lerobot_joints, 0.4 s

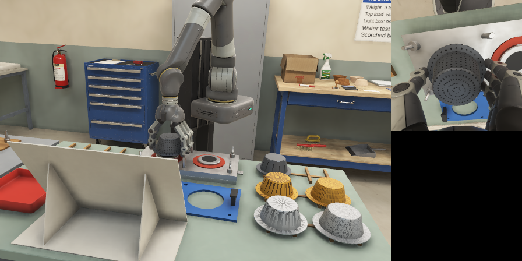R joints 64 16 -29 135 6 37 -131, 57 -365 85, 0 1 -100, 96 29 1, 128, tips 0 -77 177, 30 69 179, 0 75 178, -30 68 179. Torso joints 780. Base. Camera 824 -1255 549, -55 77 -32, 80 60 4
{"j1.pos": 63.5, "j2.pos": 16.1, "j3.pos": -29.1, "j4.pos": 135.3, "j5.pos": 5.8, "j6.pos": 36.9, "j7.pos": -131.3, "grip.pos": 84, "thumb_x.pos": 0.0, "thumb_y.pos": -77.1, "thumb_z.pos": 176.6, "index_x.pos": 30.3, "index_y.pos": 68.8, "index_z.pos": 178.7, "middle_x.pos": 0.0, "middle_y.pos": 74.6, "middle_z.pos": 178.0, "ring_x.pos": -30.3, "ring_y.pos": 68.1, "ring_z.pos": 178.9, "t1.pos": 780.2, "forward.pos": 0.0, "left.pos": 0.0, "turn_left.pos": 0.0}

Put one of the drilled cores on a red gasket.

{"j1.pos": 65.2, "j2.pos": 17.9, "j3.pos": -28.4, "j4.pos": 135.3, "j5.pos": 8.2, "j6.pos": 34.5, "j7.pos": -132.5, "grip.pos": 75, "thumb_x.pos": 0.0, "thumb_y.pos": -44.6, "thumb_z.pos": 178.1, "index_x.pos": 30.3, "index_y.pos": 52.4, "index_z.pos": 179.7, "middle_x.pos": 0.0, "middle_y.pos": 53.0, "middle_z.pos": 180.0, "ring_x.pos": -30.3, "ring_y.pos": 52.3, "ring_z.pos": 179.9, "t1.pos": 780.4, "forward.pos": 0.0, "left.pos": 0.0, "turn_left.pos": 0.0}
